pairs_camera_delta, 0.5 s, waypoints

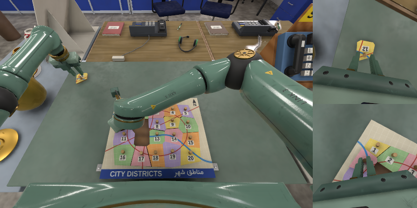R -136 63 498, -33 20 92, 71 -59 38, 11. L -421 -165 644, -3 39 92, 99 -13 9, 29. Base. Head 0 57. Camera 499, 0 -54 -84

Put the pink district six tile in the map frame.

R: position x=+1 y=+3 z=+2 grip=-11 | L: position x=+2 y=+7 z=+6 rotation rx=+0.0 ry=-0.3 rz=-0.4 | base forward=+0 left=+0 turn_left=+0.0
